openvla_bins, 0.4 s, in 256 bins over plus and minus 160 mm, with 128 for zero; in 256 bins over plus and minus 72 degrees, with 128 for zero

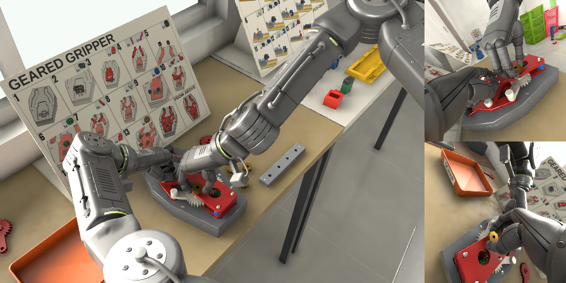R -30 94 774, -1 69 72, -98 -16 14, 18, tips 13 24 104, 20 55 105, 5 55 105, -8 34 54, -18 33 49. L -86 88 812, 34 69 64, -68 65 -33, 0, tips 27 -65 79, 24 -92 102, 4 -33 53, -8 -32 49, -19 -32 46. Base. Camera 701, 1 -69 -72

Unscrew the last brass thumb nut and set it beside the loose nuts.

129 128 129 128 92 90 6 129 131 127 128 126 127 128 126 128 128 128 126 128 128 127 128 128 128 128 128 128 0 128 128 128 128 128 128 128 128 128 128 128 128 128 128 128 128 128 128
